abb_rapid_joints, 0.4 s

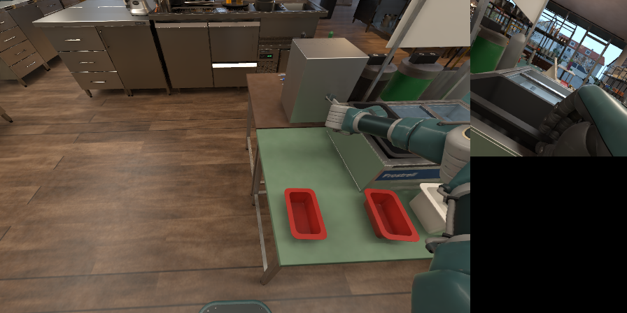R joints 92 47 -120 67 -150 82 -55, 669 -530 191, 27 -52 -81, 9 -83 56, 5, tips 14 34 124, 21 56 126, 4 52 126, -13 49 122, -27 55 109. Torso joints 704. Base. Head -2 49. Camera 133 -8 643, 66 -2 -75, -3 -100 0
MoveAbsJ [92.3,47.3,-120.1,66.7,-150.2,82.0,-55.4], vmax, fine, tool0;
g_MoveTo 4.8;
Set_thumb [14.4,34.0,124.5];
Set_index [20.6,55.9,125.7];
Set_middle [3.6,51.7,126.0];
Set_ring [-12.8,49.4,122.4];
Set_little [-27.0,54.5,109.1];
Set_torso [704.2];
Set_base [0.0,0.0,0.0];
Set_head [-1.6,48.7];

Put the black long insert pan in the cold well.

MoveAbsJ [92.9,47.5,-120.0,67.4,-150.3,82.5,-55.7], vmax, fine, tool0;
g_MoveTo 14.1;
Set_thumb [14.3,32.1,124.1];
Set_index [20.6,60.2,124.6];
Set_middle [3.5,61.0,125.1];
Set_ring [-11.8,54.8,121.5];
Set_little [-27.0,61.0,109.1];
Set_base [0.0,0.2,0.0];
